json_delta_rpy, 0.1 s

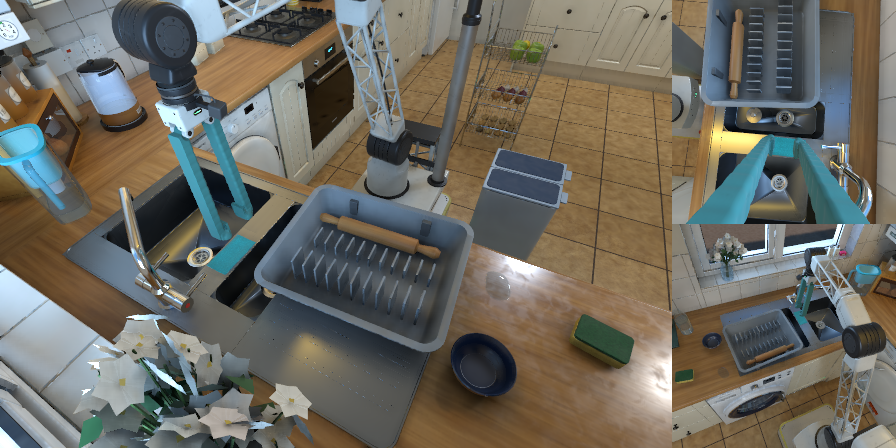R 851 -84 1044, 0 2 -100, 100 -3 0, 49. Camera 1211 438 1633, -57 -36 -74, -49 87 -5

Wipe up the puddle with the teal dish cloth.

{"arm": {"position": {"x": 5.3, "y": -8.0, "z": -14.7}}}
